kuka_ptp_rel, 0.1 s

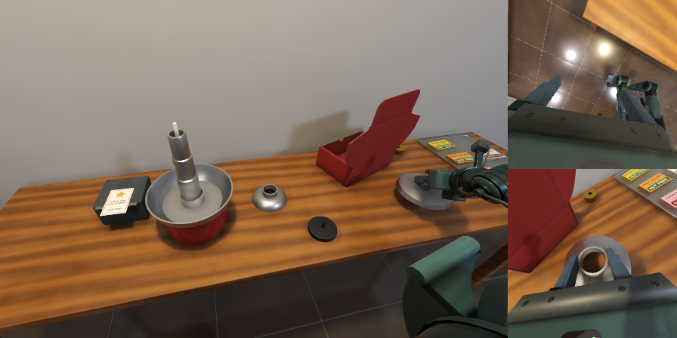R joints 122 123 -128 101 -133 38 32, 341 -685 88, 64 -43 -64, -56 -83 0, 50. L joints 45 87 -20 106 95 -115 19, 342 471 269, 0 0 -100, 0 -100 0, 110. Torso joints 336. Base. Head -24 39. Camera 108 -35 515, 71 -32 -63, -41 -91 0

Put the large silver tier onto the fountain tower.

R: PTP_REL {A1 -1.47, A2 0.37, A3 1.98, A4 1.62, A5 1.40, A6 0.62, A7 -1.22}
R: GRIP(40.8)
L: PTP_REL {A1 -0.10, A2 0.19, A3 -0.03, A4 0.00, A5 0.12, A6 0.19, A7 -0.09}
